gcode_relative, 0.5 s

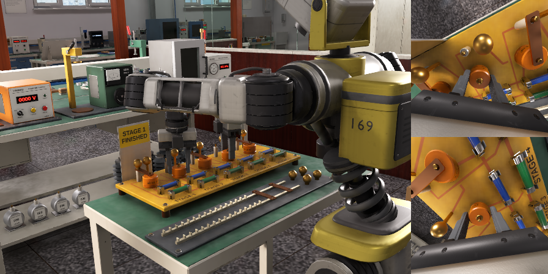R 517 -131 50, 0 0 -100, -94 35 0, 48. L 515 79 50, 0 0 -100, -60 -80 0, 42. Base. Camera -460 820 483, 73 -63 -27, -66 -75 -3

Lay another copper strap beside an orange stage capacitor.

T1 G91 G1 X0.2 Y-0.2 Z9.0 A0.0 B0.0 C0.0 S51.9
T2 G91 G1 X0.0 Y0.0 Z0.0 A0.0 B0.0 C0.0 S33.6
